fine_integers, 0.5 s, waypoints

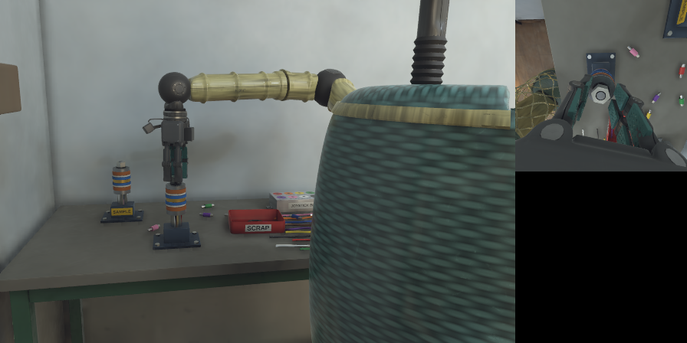R 704 -166 201, 0 1 -100, 46 -89 -1, 40. Base. Camera -58 634 433, 52 -83 -20, -85 -53 3
70417,-16640,20122,-30484,-7344,-53,3951,0,0,0

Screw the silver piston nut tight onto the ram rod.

70388,-16559,20111,-30464,-7382,-52,1955,0,2,0
